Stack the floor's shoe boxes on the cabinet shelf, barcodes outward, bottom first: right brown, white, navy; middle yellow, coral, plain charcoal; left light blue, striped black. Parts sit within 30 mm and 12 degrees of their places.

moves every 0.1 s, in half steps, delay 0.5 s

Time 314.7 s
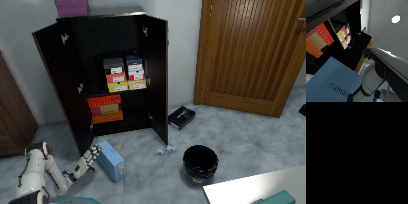C534 R378781485568539562529408526136t521454653i530678654m505679655r482680650l458672625e335686419

R511492503498504506500t500503505i500496505m500494506r500493506l502493507
R525486507495508511500t500511510i500490510m500489510r500488511l502491509
R534482512493512517500t500511509i500488511m500487511r500487511l501488511
R540482514492514521500t500511507i500487510m500487510r500487510
R543480517489514524500t500507504i500494504m500495504r500494504
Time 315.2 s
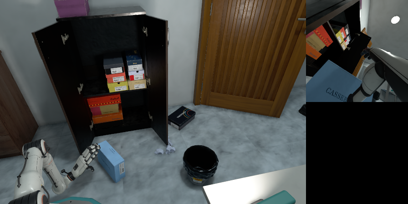C534 R377777484569538561529408525136t521454653i530678654m505679655r482680650l458672625e334681418

R545480516486512525500i500495503m500495503r500495503
R542480515484510526500t500502501i500497503
R536482513483508528500t500502502i500501500m500499501
R528482510483506530500t500503500i500495502m500497501
R522482509481504530500t500498498i500498501m500500501
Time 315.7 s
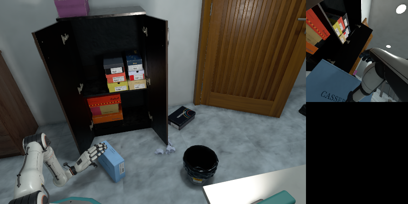C534 R385775487568552552544414527136t521468665i530663667m505662670r483663664l460658638e337671420

R517480507481500528500t500501500i500499500m501500500
R513480504483496528500t500509504i500498501m500498500
R510480501483494528500t500517506i500493502m500495500
R511480497481494528500t500516505m500496501
R526486491481496528500t500492498i500504499m500503500
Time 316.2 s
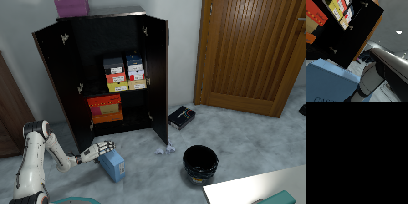C534 R394772490554575538566434536136t521473668i530659670m505659672r483660666l460657639e348649420

R544494486481500528500t500492498i500505499m500504500
R562498481483504528500t500488496i500505499m500504499
R573498480485504531500
R575496479486502531500
R575488481491500531500
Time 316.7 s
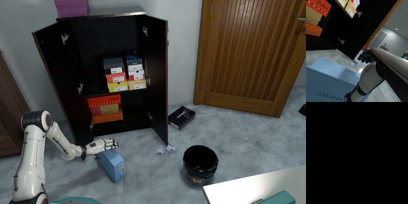C534 R397768490530592525578461548136t521488673i530653672m506655672r483660666l460657639e359629413

R575476481495498532500
R570468481499494533500
R553470482503494530500
R529476486508494529500
R487482502512496531500
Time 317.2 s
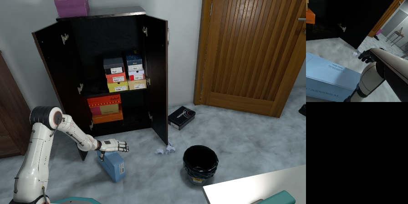C534 R413768485503600510585493551136t521474669i530659671m506660671r483660666l460657639e378618406

R451486519514500531500
R433484528514502531500
R440482526514500531500
R480488504514498523500
R522494482515498513500
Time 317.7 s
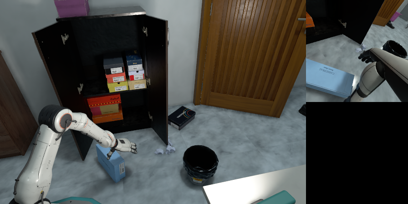C534 R425762481473596511581517557136t521474669i530659671m506660671r483660666l460657639e395612396

R543500469516498509500
R540514464518498510500
R537526459522498511500
R533536451526500512500
R530544448528502512500
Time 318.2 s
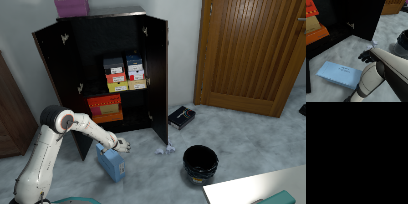C534 R413758485450584521574529561136t521474669i530659671m506660671r483660666l460657639e397611395

R525548443528504512500
R525542443528506510500
R523540451527508508500
R517546463523510507500
R505552483515508505500
